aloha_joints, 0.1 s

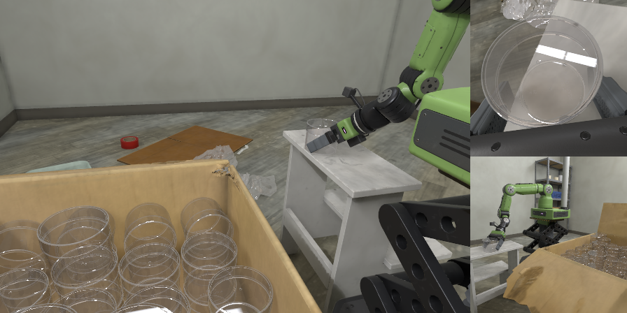R joints 15 88 2 88 -34 -30 129, 547 30 523, 67 35 -66, 46 -89 0, 94. Torso joints 60. Camera -202 507 859, 87 -25 -42, -27 -96 3
[0.259, 1.536, 0.037, 1.528, -0.590, -0.529, 2.253, 1.00, 0.060]

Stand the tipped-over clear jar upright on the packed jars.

[0.256, 1.538, 0.038, 1.527, -0.586, -0.538, 2.250, 0.57, 0.060]
